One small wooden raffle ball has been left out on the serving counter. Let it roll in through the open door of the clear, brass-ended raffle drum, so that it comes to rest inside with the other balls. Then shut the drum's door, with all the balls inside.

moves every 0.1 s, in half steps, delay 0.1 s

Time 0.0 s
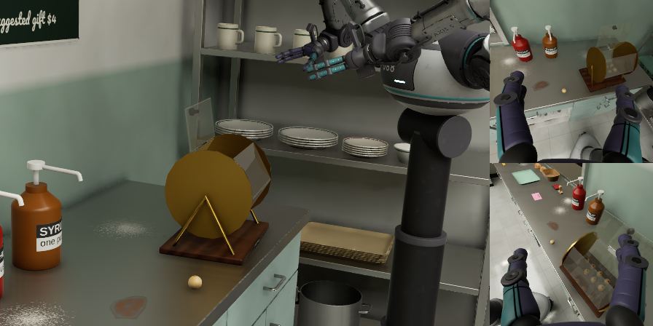C514 R534545716428544447437489577083t500450596i508549597m492549597e551484707 L542537604427543554559499581083t500550596i508451597m492451597e613494552

hold
R500504500 L500504500
R500514500e500516500 L500514500e500516500
R500528500e501530498 L500528500e502530501
R500540500e500542500 L500542500e500540500
R500550500e499546508 L502550501e495546498
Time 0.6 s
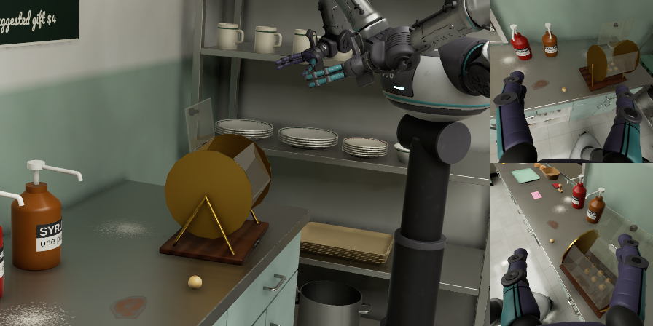C514 R534552716427544447437489577083t500450596i508549597m492549597e551490707 L542544604427543554559499581083t500550596i508451597m492451597e612500552

R500548500e499544506 L502546501e497544497
R500540500e500540500 L500540500e500540500
R502540501e500542500 L500540500e500540500
R502540501e500542500 L500540500e500540500
R500540500e500540500 L500540500e500542500
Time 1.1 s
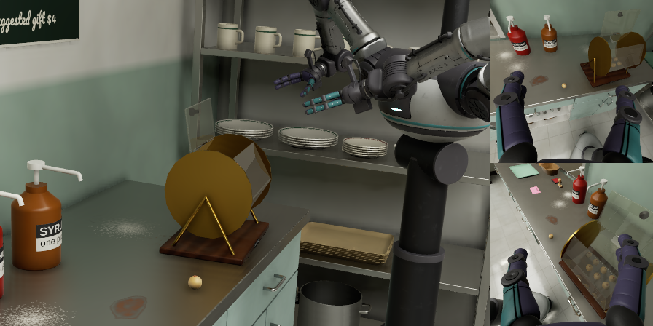C514 R534564716427544447437489577083t500450596i508549597m492549597e550501708 L542556604427543554559499581083t500550596i508451597m492451597e612511552

R500540500e500540500 L500540500e500540500
R500538500e500540500 L500538500e500540500
R500538500e500540500 L500538500e502540501
R500532500e501536494 L501532498e505536502
R501520498e502526490 L500520500e506526505
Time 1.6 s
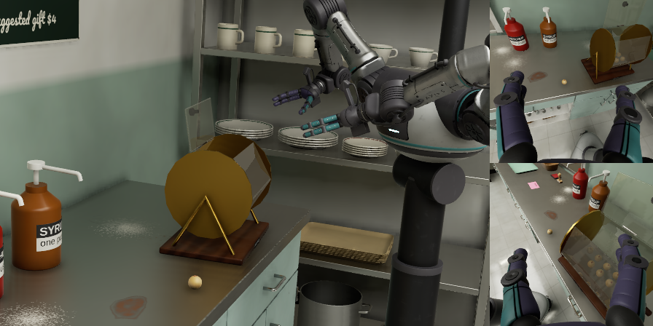C514 R534575716428544447437489577083t500450596i508549597m492549597e550512707 L542566604427543554559499581083t500550596i508451597m492451597e612522552

L502508501
hold
hold
hold
L500500500
R496504494499498497500t500503500i500497500m500497500
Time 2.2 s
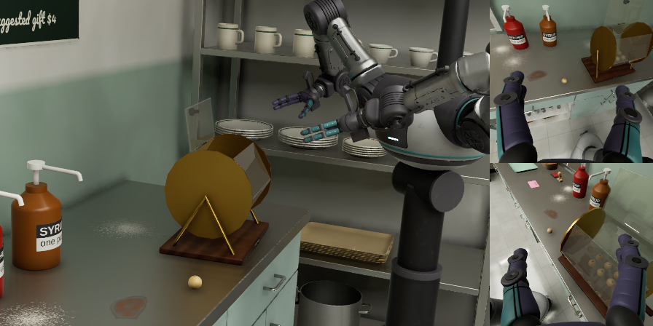C514 R534575716428544447437489577083t500450596i508549597m492549597e551514706 L542567604427543554559499581083t500550596i508451597m492451597e613524552

R487514476498490495500t500506500i500494500m500494500
R475526453496482489500t500509500i500491500m500491500
R465536436494478484500t500510500i500490500m500490500
R461544425494480484500t500509501i500495501m500495501
R462550419496484485500t500496500i500501500m500501500
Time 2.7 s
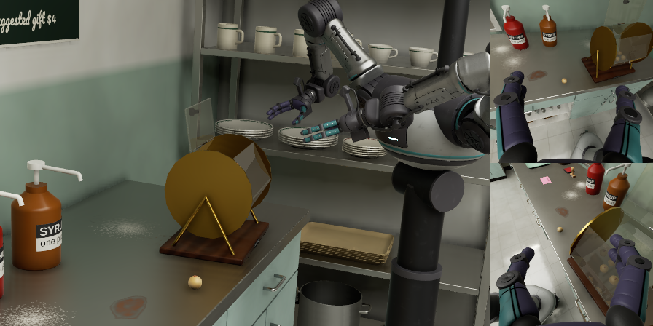C514 R529581707438547438428496569070t500459596i508540597m492540597e546515702 L542567604427543554559499581083t500550596i508451597m492451597e613524552

R462554419497488483500t500497499i500499499m500499499
R464556420499494484500t500500499i500498499m500498499
R466560421499498487500t500504499i500497499m500497499
R469562424501502487500t500505500i500499500m500499500
R468564426504506486500t500519500i500485500m500485500
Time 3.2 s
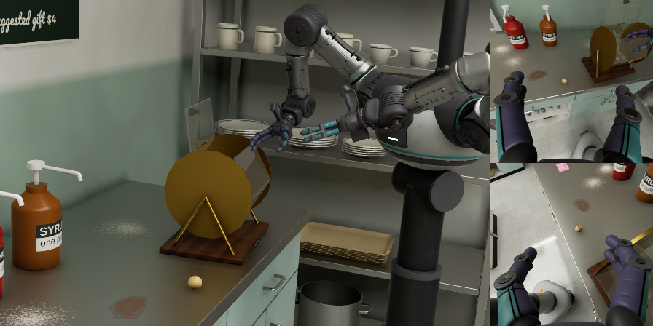C514 R518598682452554431422510562064t500462596i508536597m492536597e536523692 L542567604427543554559499581083t500550596i508451597m492451597e613524552

R470568427506510487500t500499500i500499500m500499500
R469570429507514490500t500499500i500499500m500499500
R469572433510518492500t500493500i500506500m500506500
R467576437513520491500e478556433
R466578440513522491500e485558427
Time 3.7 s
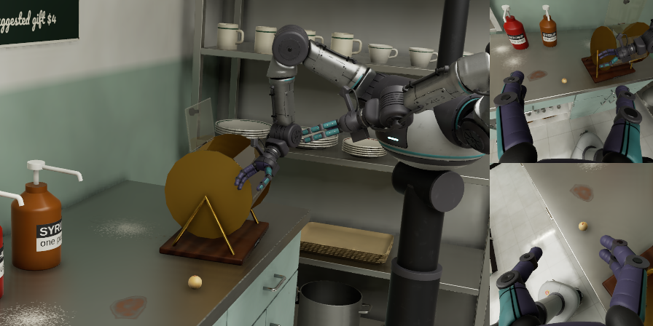C514 R510615665451563440431513571057t500465597i508533597m492533597e529533682 L542567604427543554559499581083t500550596i508451597m492451597e613524552

R466580445515524491500e493560429
R463582450518526490500e501564430
R461580456518526490500
R460576462517524492500
R462566472517522492500
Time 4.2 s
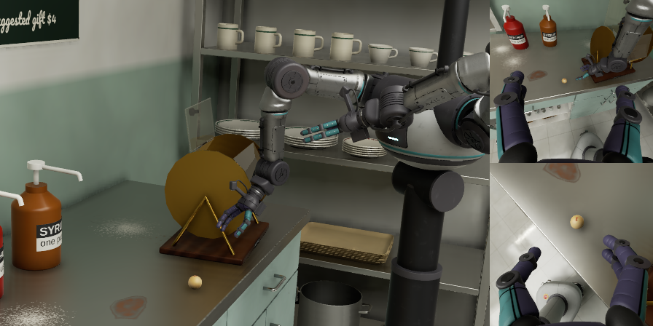C514 R500638650446575462450507586060t500464597i508535597m492535597e528550664 L542567604427543554559499581083t500550596i508451597m492451597e613524552

R467552481513516495500
R477534487508510497500
R489514495
hold
R500500500500502500500
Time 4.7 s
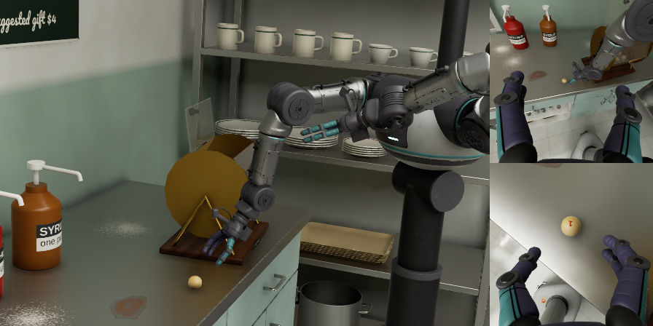C514 R492651645446581477461500592060t500464597i508535597m492535597e530562657 L542567604427543554559499581083t500550596i508451597m492451597e613524552

hold
hold
R486518496t500502500i500498500m500498500
R474540490502498501500t500505500i500496500m500496500
R467550485
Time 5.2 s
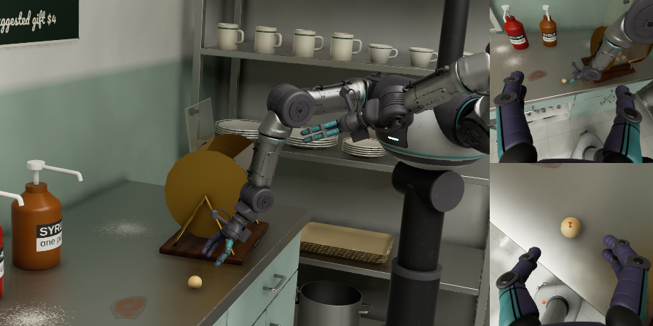C514 R490654644446581478462500592058t500465597i508535597m492535597e531568657 L542567604427543554559499581083t500550596i508451597m492451597e613524552

R465550484i500496500m500496500
R472540489i500496500m500496500
R481528494i500496500m500496500
R491514496t500502500i500495500m500495500
Rt500503500i500495500m500495500
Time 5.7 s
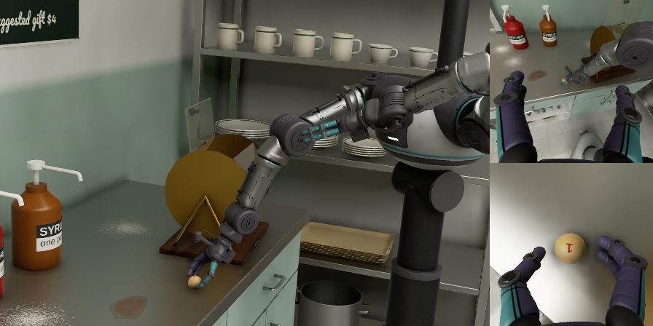C514 R483665641446581478461500592049t500469597i508529597m492529597e534582661 L542567604427543554559499581083t500550596i508451597m492451597e613524552

Ri500495500m500495500
R500498500t500503500i500495500m500495500
Rt500503500i500495500m500495500
Ri500495500m500495500
Rt500504500i500495500m500495500
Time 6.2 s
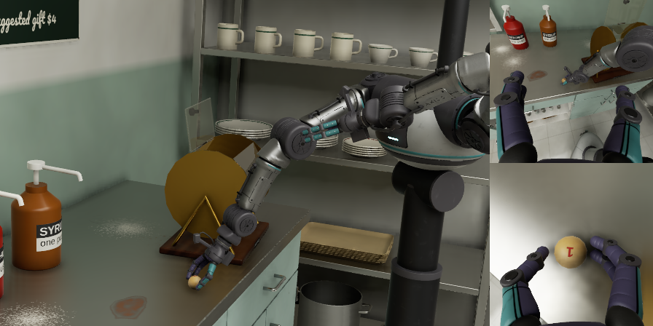C514 R483665641446581478461500592038t500473597i508522597m492522597e534582661 L542567604427543554559499581083t500550596i508451597m492451597e613524552

Rt500505500i500494500m500494500
Rt500505500i500494500m500494500
Rt500506500i500494500m500494500
Rt500501499i500494499m500499499
Rt500506498i500496498m500496498
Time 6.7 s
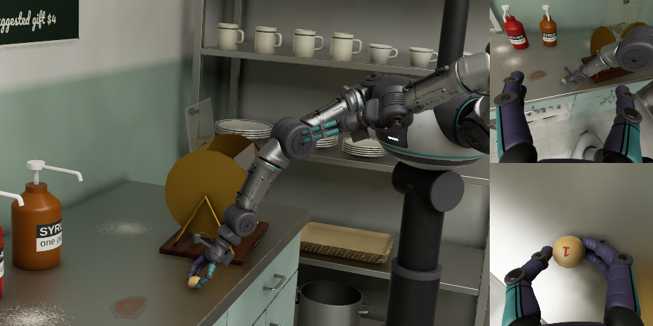C514 R483665641446581478461500592028t500477597i508516597m492517597e534582661 L542567604427543554559499581083t500550596i508451597m492451597e613524552

R500496500500498500500t500514496i500491497m500490497
R504476502503496499500t500521493i500488495m500486495
R508452506507496499500t500516495i500490497m500489497
R512428512512494499500
R515410520513490499500i500489496m500488496
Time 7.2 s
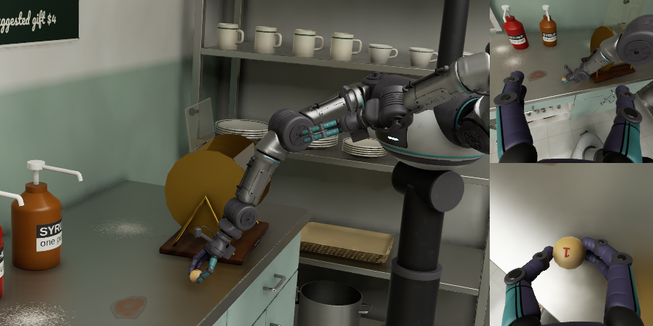C514 R484657642447582479459497591025t500479596i508515597m492516597e531569658 L542567604427543554559499581083t500550596i508451597m492451597e613524552

R515402529514490498500m500487496e497388488 Le500502500
R517400536516490499500
R518400543516488499500
R517404549515488496500
R516408556515488496500
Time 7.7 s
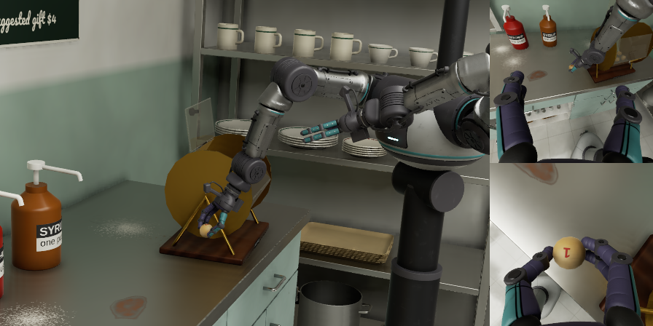C514 R488630652450585486449485585025t500479596i508515597m492516597e532540659 L542567604427543554559499581083t500550596i508451597m492451597e613524552

R516412562516488499500
R516416567516488499500
R513418572514490498500
R511422577514490498500
R511428582514488498500
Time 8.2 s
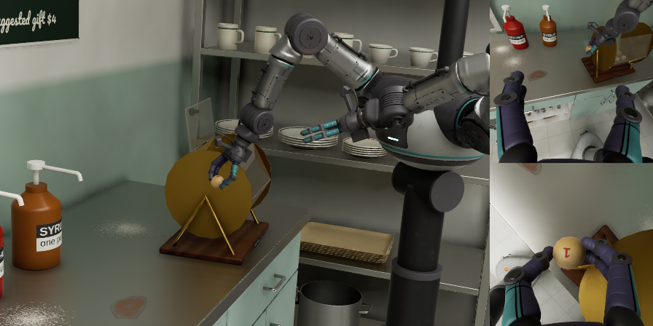C514 R492607670453588493440474576025t500479596i508515597m492516597e540518675 L542567604427543554559499581083t500550596i508451597m492451597e613524552

R511434586514486498500
R510440588517488497500
R508448594517488497500
R506454597515486496500
R502466602515486496500e543508599
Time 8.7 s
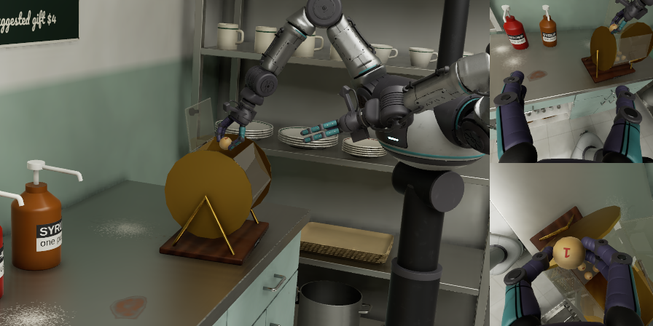C514 R495592692455589500432466565025t500479596i508515597m492516597e549510695 L542567604427543554559499581083t500550596i508451597m492451597e613524552

R499478605517486497500e529514571
R495496599518486495500e510516542
R492512586516486494500e495522531
R488524565513488495500e484526521
R489526543510490498500e480522511
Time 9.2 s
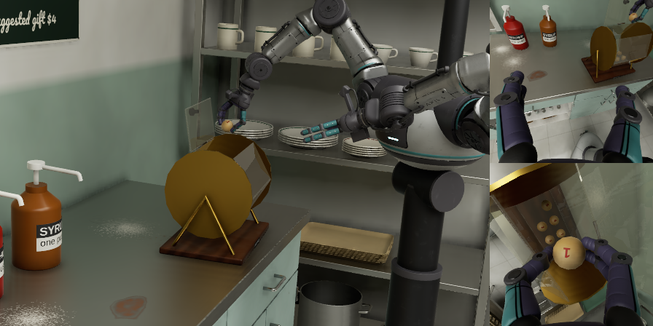C514 R494589721459591508422461548025t500479596i508515597m492516597e554516714 L542567604427543554559499581083t500550596i508451597m492451597e613524552

R495516522507494499500
hold
R500500500
hold
R497502501
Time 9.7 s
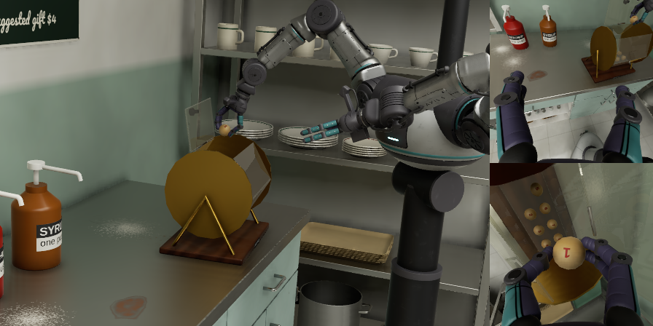C514 R493592725460591510420460544025t500479596i508515597m492516597e552517714 L542567604427543554559499581083t500550596i508451597m492451597e613524552

R493524501498500499500
R490550502499498497500
R488568503501496498500
R486578502501494498500
R486582502502494501500
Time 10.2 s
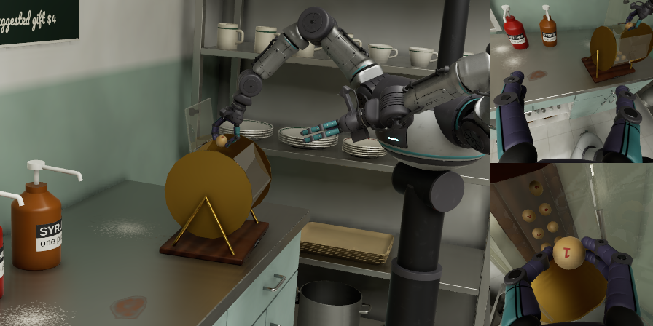C514 R490604726461592509418461542025t500479596i508515597m492516597e544526715 L542567604427543554559499581083t500550596i508451597m492451597e613524552

R486582502504492502500
R479578503504492500500
R471576506503492499500
R465570508503490499500
R465562510503492499500
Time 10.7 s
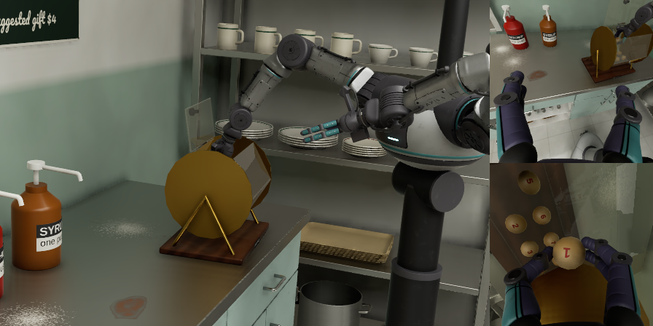C514 R484626727461592509415460535025t500479596i508515597m492516597e535546716 L542567604427543554559499581083t500550596i508451597m492451597e613524552

R472548509503494499500
R480532506502496501500
R488516501
hold
hold
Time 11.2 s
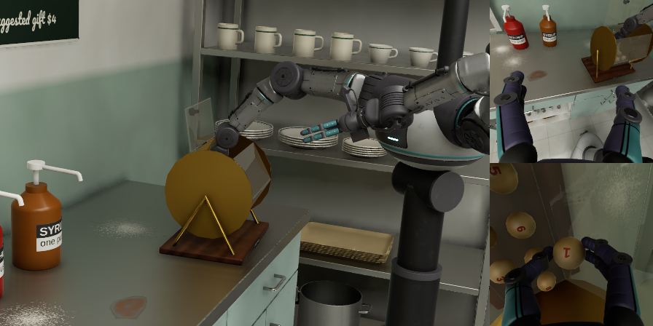C514 R478635729460591509414460530025t500479596i508515597m492516597e534557717 L542567604427543554559499581083t500550596i508451597m492451597e613524552

hold
hold
R502498501t500511497i500491497m500490497
Rt500504499i500497499m500497499
R503498499t500499500i500501500m500501500
R504496500
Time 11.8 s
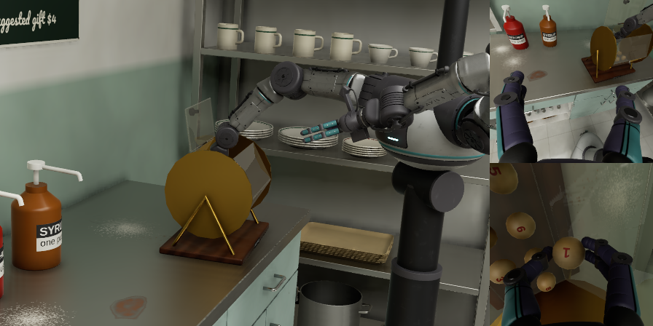C514 R478635728460591509414460531027t500477596i508515597m492517597e534557717 L542567604427543554559499581083t500550596i508451597m492451597e613524552

R504494500i500501500m500501500
R505492498t500499500i500501500m500501500
R513480495500502500500t500497500i500503500m500503500
R525462494500504500500t500493500i500508500m500508500
R535442492498508499500t500494500i500509500m500508500
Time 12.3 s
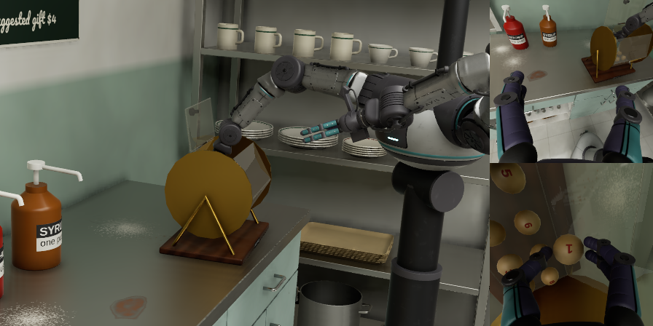C514 R481630728460591509414460532034t500474596i508519597m492520597e534549716 L542567604427543554559499581083t500550596i508451597m492451597e613524552

R542426490497510501500t500497500
R538412493497510501500t500501500
R530404496496510500500t500502500
R521400497496510500500t500502500
R515400496497508501500e556436503
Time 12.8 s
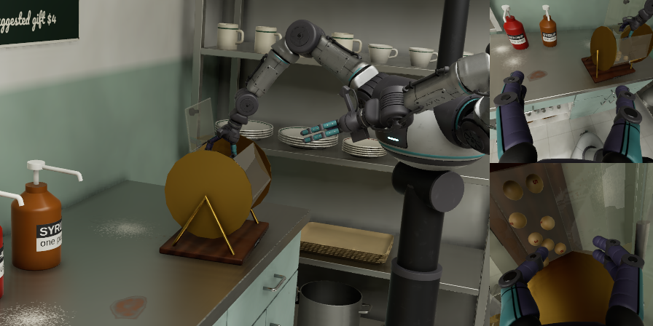C514 R490606726461591510418460541042t500472596i508526597m492526597e544526714 L542567604427543554559499581083t500550596i508451597m492451597e613524552

R508400493501502503500
R499400488504496506500
R486402483507488508500e535458481
R471408478513480510500e522468477
R450426479514478513500e500488480
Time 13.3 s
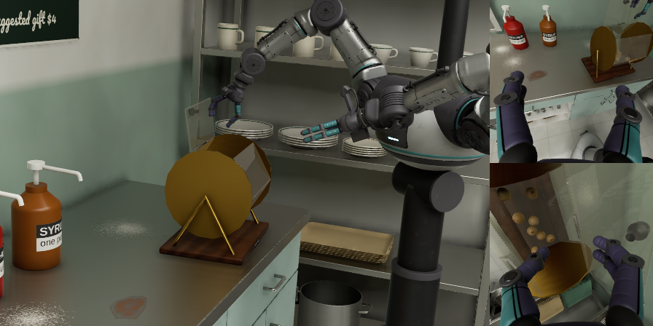C514 R488579722454588512418453533042t500473596i508526597m492526597e555513711 L542567604427543554559499581083t500550596i508451597m492451597e613524552

R437448484513482510500e479506488
R438474492509486509500e468518494
R449496497506492507500e469522497
R472502498503496503500
hold
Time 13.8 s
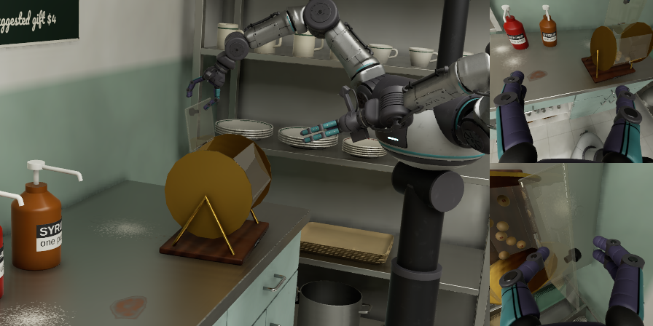C514 R475573720447584513418446520042t500473596i508526597m492526597e550516710 L542567604427543554559499581083t500550596i508451597m492451597e613524552

hold
hold
R502522501t500499500i500502500m500502500
R506542501t500495500i500506500m500505500
R521546497t500492500i500509500m500509500
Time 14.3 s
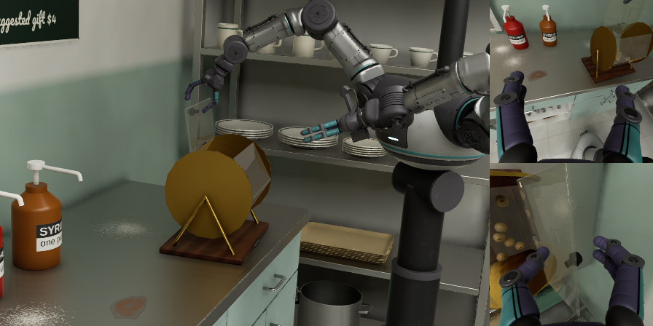C514 R475578720447584513418445519045t500472596i508528597m492528597e548518709 L542567604427543554559499581083t500550596i508451597m492451597e613524552

R536540492t500492500
R557524486499502497500t500495500
R569510483
R574512483500500496500
R571522484
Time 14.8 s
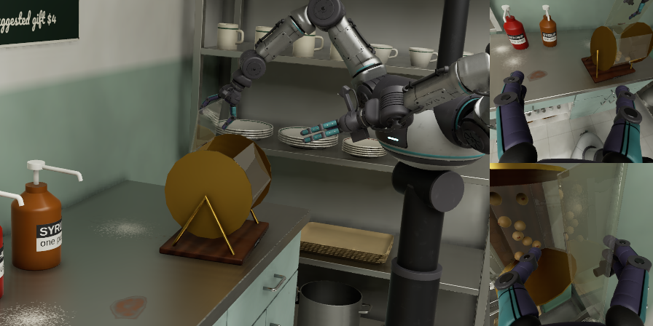C514 R490584716449585513418447520060t500464596i508535597m492535597e553511704 L542567604427543554559499581083t500550596i508451597m492451597e613524552

R564534485499500497500
R558544484498500495500
R550554487
R539560491499500497500
R527556495499500497500
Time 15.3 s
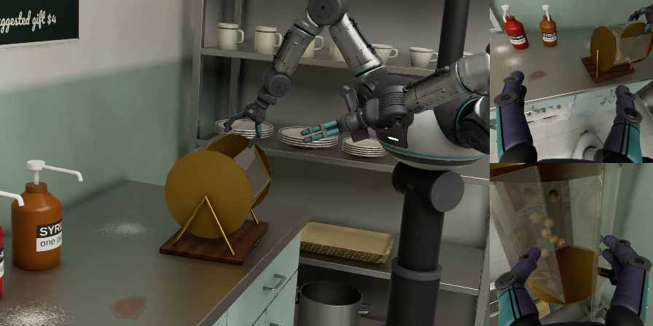C514 R505597712451587512416450521060t500464596i508535597m492535597e549511696 L542567604427543554559499581083t500550596i508451597m492451597e613524552

R517548497500500496500
R510536498
R504526500
R502522501
R500518500
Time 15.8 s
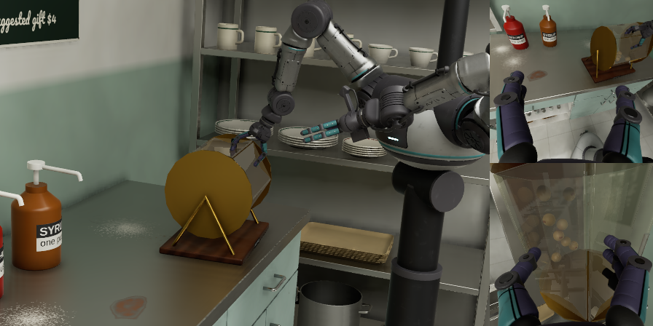C514 R508607712453587512415451521061t500464596i508537596m492537597e541517693 L542567604427543554559499581083t500550596i508451597m492451597e613524552

R498514499
R497510501i500496501m500496501
Ri500494501m500494501
Ri500493502m500493502
R496502500499500497500t500497500i500495502m500495502
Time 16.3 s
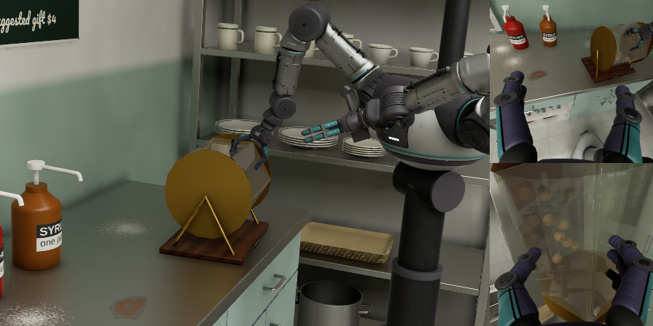C514 R508607712452587512416450520064t500464596i508540596m492540596e540518693 L542567604427543554559499581083t500550596i508451597m492451597e613524552

R497476501498500499500t500493500i500499502m500499502
R498444499499502502500t500490500i500504502m500504502
R503418499499506506500t500489500i500511500m500510500
R505410498498508510500i500510499m500510499
R504424500497508512500t500495500
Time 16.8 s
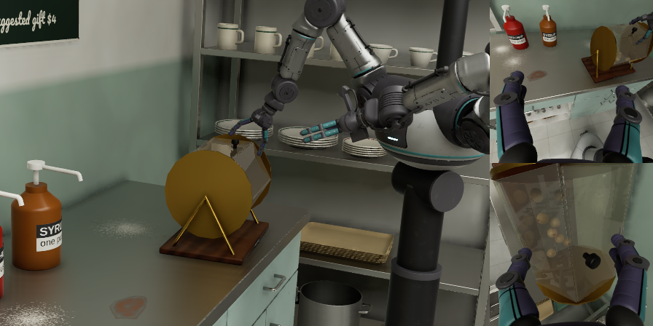C514 R508594712449585513418447523081t500453596i508545598m492545598e549510693 L542567604427543554559499581083t500550596i508451597m492451597e613524552

R502444501498508510500t500498500
R500468500498504505500
hold
hold
hold
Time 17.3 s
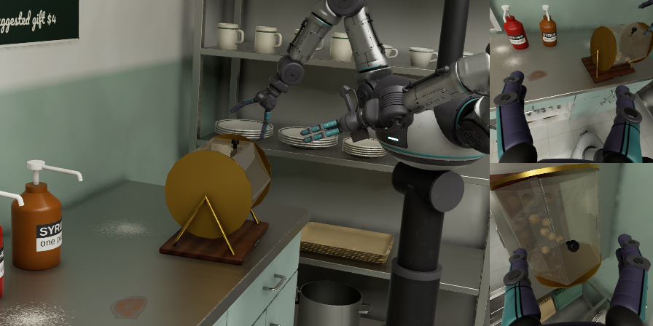C514 R508584712444582513423443528083t500450596i508549597m492549597e562503695 L542567604427543554559499581083t500550596i508451597m492451597e613524552

hold
hold
hold
hold
hold
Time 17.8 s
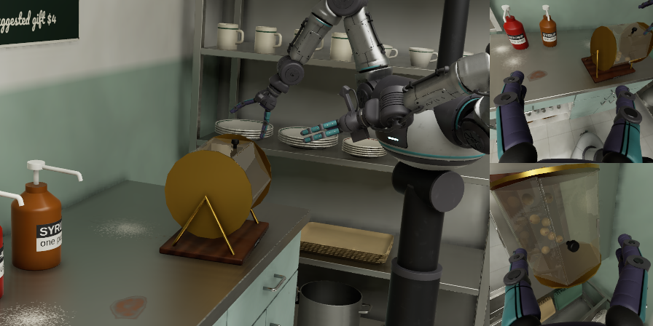C514 R508584712444582513423443528083t500450596i508549597m492549597e562503695 L542567604427543554559499581083t500550596i508451597m492451597e613524552

hold
hold
hold
hold
hold
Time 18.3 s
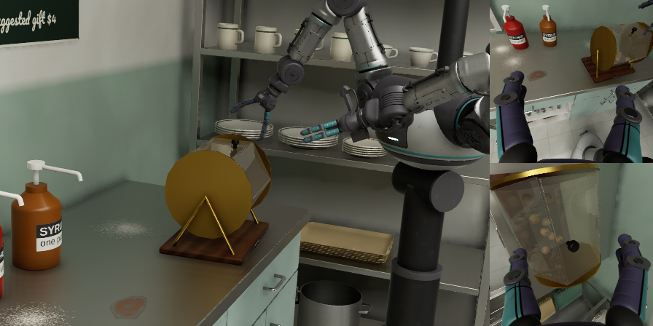C514 R508584712444582513423443528083t500450596i508549597m492549597e562503695 L542567604427543554559499581083t500550596i508451597m492451597e613524552

done
